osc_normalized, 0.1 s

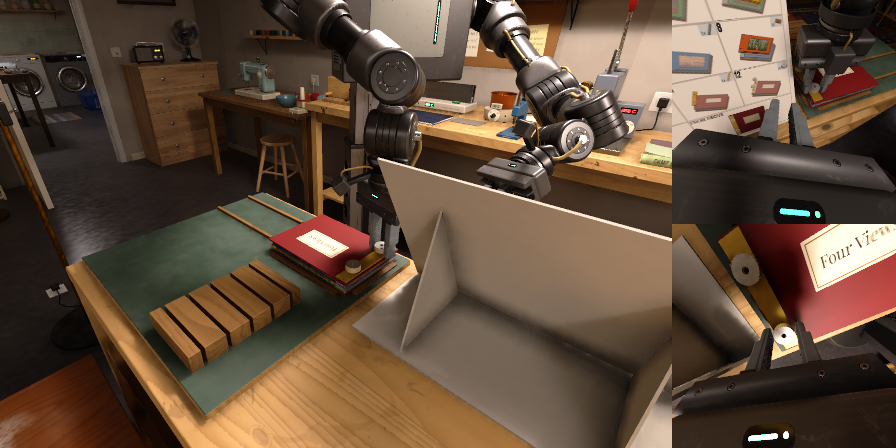R 619 -201 57, 0 0 -100, -93 -37 0, 32. L 665 -67 135, 20 -86 -48, -98 -14 -15, 15. Base. Camera 1156 -391 413, -86 17 -48, 19 98 0

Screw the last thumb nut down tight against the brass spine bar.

[0.001, 0.003, 0.002, -0.002, -0.002, 0.222, 0.73, 0.000, 0.000, 0.000, 0.000, 0.000, 0.000, 0.73, 0.000, 0.000, 0.000]
